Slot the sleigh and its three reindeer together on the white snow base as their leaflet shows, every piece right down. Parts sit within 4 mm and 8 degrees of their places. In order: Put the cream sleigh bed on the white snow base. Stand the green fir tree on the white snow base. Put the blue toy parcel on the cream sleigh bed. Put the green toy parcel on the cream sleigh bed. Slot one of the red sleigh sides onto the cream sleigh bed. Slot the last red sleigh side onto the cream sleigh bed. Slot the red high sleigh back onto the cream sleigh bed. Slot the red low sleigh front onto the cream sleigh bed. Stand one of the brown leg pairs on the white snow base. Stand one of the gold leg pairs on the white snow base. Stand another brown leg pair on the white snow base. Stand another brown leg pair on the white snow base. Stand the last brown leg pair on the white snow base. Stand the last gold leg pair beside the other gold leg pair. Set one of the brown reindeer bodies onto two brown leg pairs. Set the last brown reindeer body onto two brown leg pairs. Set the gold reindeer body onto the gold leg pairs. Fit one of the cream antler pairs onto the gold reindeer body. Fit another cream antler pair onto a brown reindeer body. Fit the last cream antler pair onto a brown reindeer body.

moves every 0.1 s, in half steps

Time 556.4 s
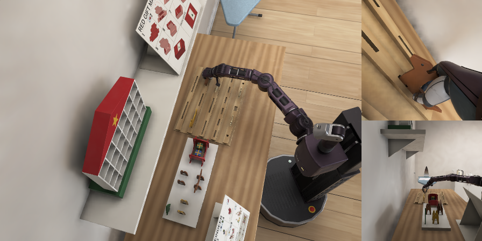C565 R507944525508597525405500531007t513530604i518550605m503550606r490558603l477559592e586892480

Ri500494500
Rt500502500
Rt500504500m500496499
Rt500506499i500496499m500496498
Rt500508499i500495499m500495497
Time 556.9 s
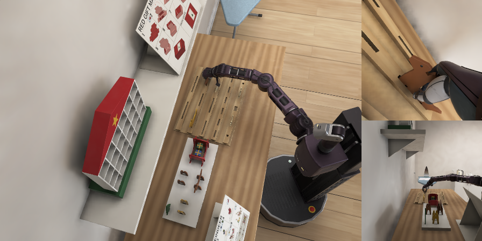C565 R507943525508597525405500531003t513531605i518546606m503546606r490558603l477559592e586892480

Rt499510497i499494498m501495496
Rt499511496
Rt499510495
hold
hold
R503488497
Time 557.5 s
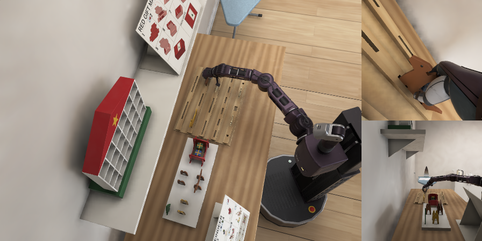C565 R507944525508597525405500531002t512531604i517546606m504545604r490558603l477559592e586892480

R503476497
R501464497
R501458497
R501442496
R503430497
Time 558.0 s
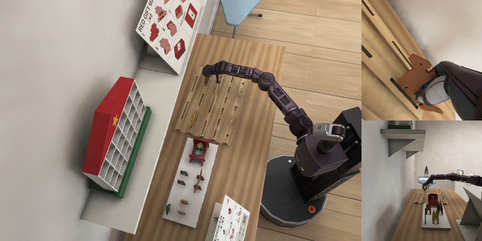C565 R507935525508597524405500531002t512531604i517546606m504545604r490558603l477559592e587890481

R503428497
R501442497
R501468497
R501488497
hold
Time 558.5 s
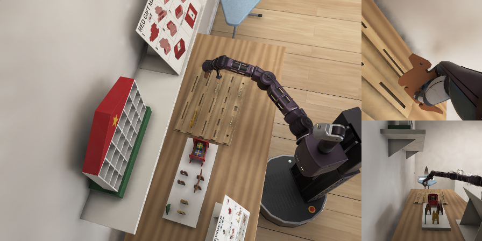C565 R507923525508597524405500531002t512531604i517546606m504545604r490558603l477559592e586887480

hold
hold
B501502500
B502504500
B502507500
B503508500
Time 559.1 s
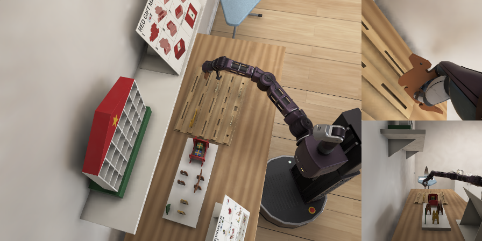C565 R507923523508597525405500531002t512531604i517546606m504545604r490558603l477559592e586887478

B503509500
B504509500
B503509500
B503508499
B503507499
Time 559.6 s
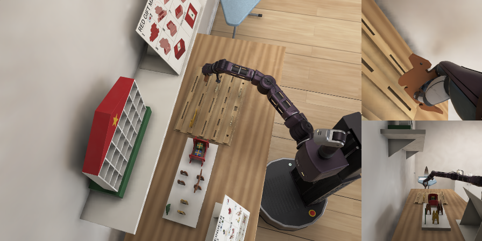C565 R507923518508597525405500531002t512531604i517546606m504545604r490558603l477559592e586887473

B502504500
B501502500
hold
hold
hold
B500501500
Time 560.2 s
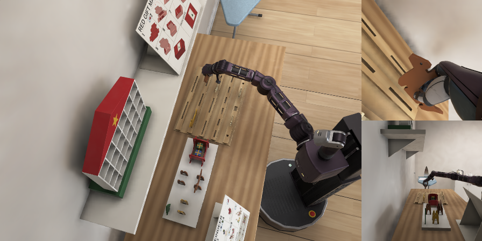C565 R507923517508597525405500531002t512531604i517546606m504545604r490558603l477559592e586887472

B501502500
hold
B501502500
B501503500
B501503500
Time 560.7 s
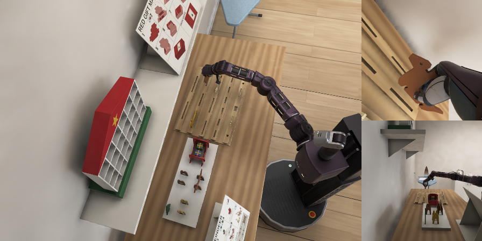C565 R506923516508597524405500531002t512531604i517546606m504545604r490558603l477559592e586887471

B501503500
B501504500
B501504500
B501504500
B502504500
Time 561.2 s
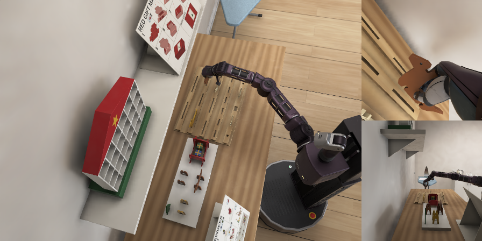C565 R506923514508597525405500531002t512531604i517546606m504545604r490558603l477559592e586887469

B502504500
B502504500
B502505500
B502505500
B502505500
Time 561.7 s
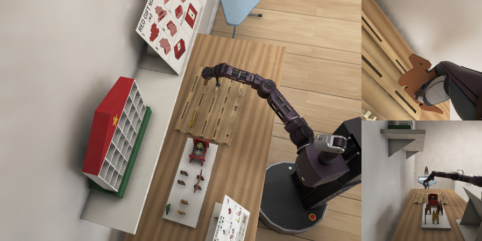C565 R506923512508597525405500531002t512531604i517546606m504545604r490558603l477559592e585887467

B502505500
B502505500
B502505500
B502505500
B502505499
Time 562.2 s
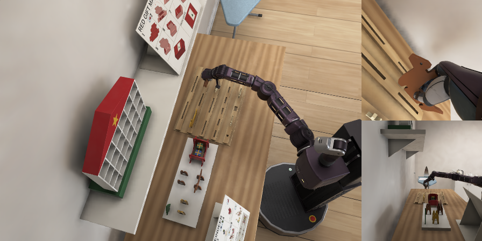C565 R506923509508597525405500531002t512531604i517546606m504545604r490558603l477559592e585887464

B502506499
B502506500
B502505500
B502505500
B502505500
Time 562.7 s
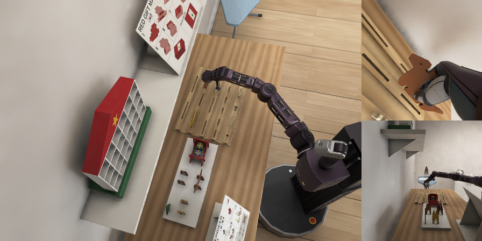C565 R506923506508597525405500531002t512531604i517546606m504545604r490558603l477559592e585887461

B502505500
B502504500
B501504500
B501504500
B502504500
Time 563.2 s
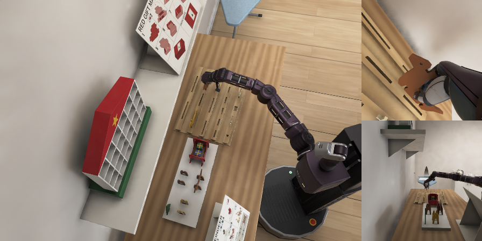C565 R506923504508597524405500531002t512531604i517546606m504545604r490558603l477559592e585887458

B502504500
B501504500
B501504500
B501503500
B501502500
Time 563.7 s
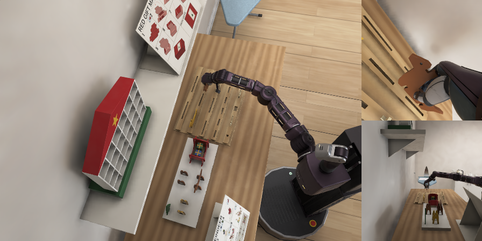C565 R505923501508597525405500531002t512531604i517546606m504545604r490558603l477559592e584887456

B501502500
B501502500
B501502500
hold
B500501500
